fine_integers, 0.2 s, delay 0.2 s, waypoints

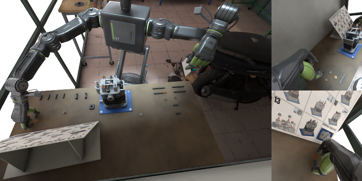R 713 -331 802, 0 6 -100, 100 9 0, 15, tips 17 26 106, 17 68 108, 6 43 74, -10 41 66, -21 39 59. L 353 393 1091, -1 -25 -97, -100 9 -2, 17, tips 15 -24 125, 15 -69 125, 6 -43 75, -10 -40 66, -21 -39 60. Base. Camera 822 246 1498, -54 -10 -83, -24 97 3
71260,-33129,80247,-20960,-22853,-622,1495,1689,2566,10638,1710,6795,10782,650,4328,7405,-982,4057,6581,-2134,3900,5926,35263,39276,109114,19912,-21794,2710,1713,1485,-2420,12476,1496,-6926,12505,620,-4340,7462,-993,-4036,6596,-2130,-3889,5951,0,0,0

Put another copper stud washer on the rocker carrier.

71279,-33171,79505,-20969,-22852,-625,1509,1688,2587,10670,1722,6777,10781,650,4331,7417,-983,4055,6543,-2076,3911,5807,35221,39253,109136,19909,-21794,2712,1650,1438,-2473,12404,1475,-6946,12502,613,-4336,7467,-998,-4036,6593,-2150,-3926,5926,21,-43,0
